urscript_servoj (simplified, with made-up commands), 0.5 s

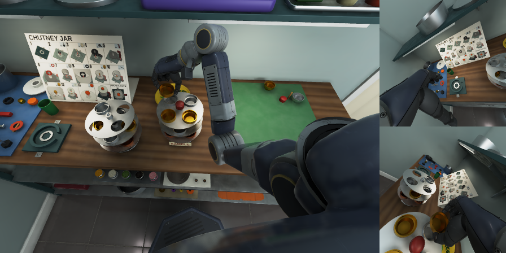R joints 2 41 2 96 34 -105 -36, 532 -116 230, 8 9 -99, 63 77 12, 34, tips 15 12 124, 15 76 125, 6 45 63, -10 42 56, -21 42 51. L joints 69 88 -48 95 76 -97 19, 485 367 393, 0 0 -100, -100 0 0, 96, tips 15 12 123, 21 -106 124, 4 -106 125, -13 -107 122, -28 -104 102. Torso joints 648. Base. Head -22 57. Camera 99 -25 655, 50 -21 -84, -38 -92 0
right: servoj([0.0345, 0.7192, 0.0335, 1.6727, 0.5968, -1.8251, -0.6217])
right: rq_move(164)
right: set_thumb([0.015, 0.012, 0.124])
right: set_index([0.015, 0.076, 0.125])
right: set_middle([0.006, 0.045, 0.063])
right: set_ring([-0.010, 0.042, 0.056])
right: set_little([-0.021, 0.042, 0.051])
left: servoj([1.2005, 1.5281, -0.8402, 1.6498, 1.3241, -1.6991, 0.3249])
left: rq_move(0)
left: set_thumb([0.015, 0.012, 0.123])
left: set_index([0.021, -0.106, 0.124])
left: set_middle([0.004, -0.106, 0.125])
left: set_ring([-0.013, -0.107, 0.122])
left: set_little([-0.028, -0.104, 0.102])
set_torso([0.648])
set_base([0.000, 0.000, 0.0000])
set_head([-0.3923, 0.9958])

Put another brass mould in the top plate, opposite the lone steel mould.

right: servoj([-0.1674, 0.7790, -0.0834, 1.5495, 0.6417, -1.7694, -0.6219])
right: rq_move(205)
right: set_thumb([0.015, 0.025, 0.123])
right: set_index([0.016, 0.065, 0.123])
right: set_little([-0.021, 0.042, 0.052])
set_base([0.000, 0.000, 0.0003])
